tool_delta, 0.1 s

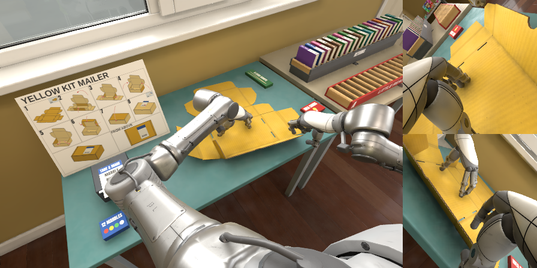R 309 589 485, -5 98 19, -68 -18 72, 24, tips 15 22 122, 17 79 124, 7 47 80, -11 44 72. L 93 635 579, -2 99 15, -92 4 -38, 104, tips 8 13 132, 25 -113 135, 7 -111 135, -11 -113 131. Base. Camera 649, -5 75 66, 100 7 0

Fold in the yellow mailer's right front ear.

R499501501500500500501t500500500i500500500m500499500r500500500 L502503517499502500490t501493502i500500500m499493501r500500500 B500500500
